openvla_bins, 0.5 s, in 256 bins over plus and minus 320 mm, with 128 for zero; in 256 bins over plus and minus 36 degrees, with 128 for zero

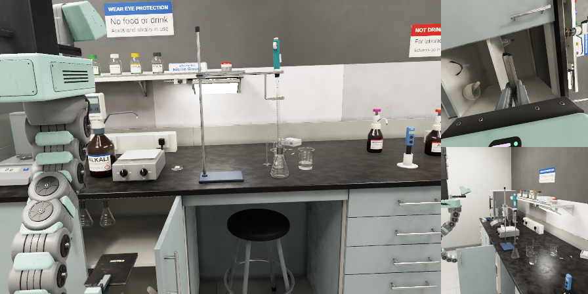R -421 497 1215, -1 -21 98, -4 -98 -21, 13. Base. Camera 1319, -4 -98 -22

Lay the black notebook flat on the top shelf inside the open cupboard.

128 131 130 128 128 128 0 128 128 128
